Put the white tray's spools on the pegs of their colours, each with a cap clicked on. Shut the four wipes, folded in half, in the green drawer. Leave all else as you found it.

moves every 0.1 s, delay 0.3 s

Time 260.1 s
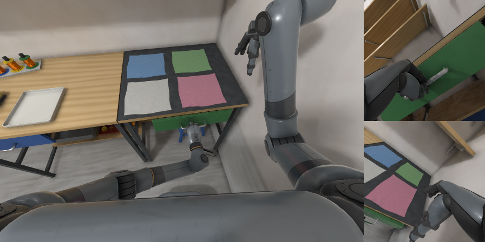C557 R554574361500600500495500600096t517487622i529606623m506607625r482607621e576598289 L513672348488568572511573433000t517459622i524448624m506451623r487458556e450616263 E497557

L501497492
L501497491
L501497491
L501497492
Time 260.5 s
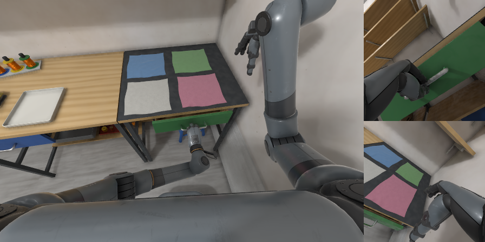C557 R554574361500600500495500600096t517487622i529606623m506607625r482607621e576598289 L513672345488568572511573433000t517459622i524448624m506451623r487458556e449616262 E497557

L501497492
L501497491
L501497491
L501497491
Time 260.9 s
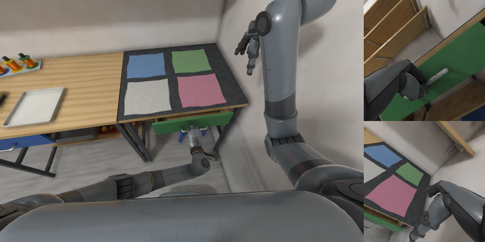C557 R554574361500600500495500600096t517487622i529606623m506607625r482607621e576598289 L514672342488568572511573433000t517459622i524448624m506451623r487458556e449617261 E497557

L501497492
L501497492
L501497492
L501497491
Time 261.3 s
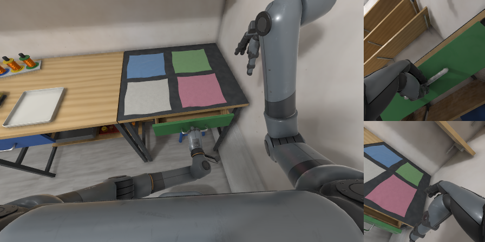C557 R554574361500600500495500600096t517487622i529606623m506607625r482607621e576598289 L514672340488568572511573433000t517459622i524448624m506451623r487458556e448617259 E497557

L501497491
L501497491
L501497492
L501497492
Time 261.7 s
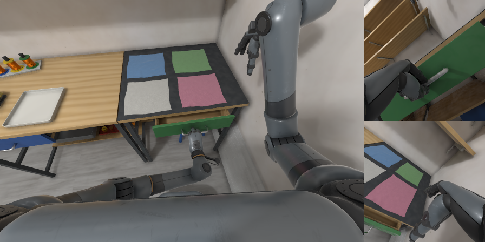C557 R554574361500600500495500600096t517487622i529606623m506607625r482607621e576598289 L515672337488568572511573433000t517459622i524448624m506451623r487458556e448618258 E497557

L501497491
L501497491
L501497491
L501497492
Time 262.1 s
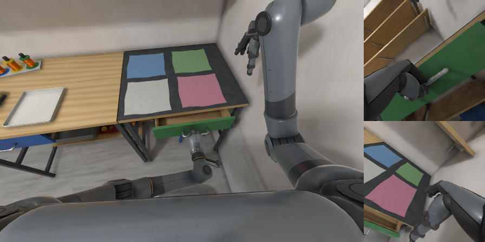C557 R554574361500600500495500600096t517487622i529606623m506607625r482607621e576598289 L515672335488568572511573433000t517459622i524448624m506451623r487458556e448618257 E497557

L501497492
L501497492
L501497491
L501497491
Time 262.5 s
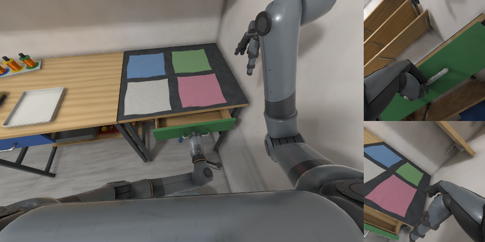C557 R554574361500600500495500600096t517487622i529606623m506607625r482607621e576598289 L516672332488568572511573433000t517459622i524448624m506451623r487458556e448619256 E497557

L501497491
L500497492
L500497492
L501497491
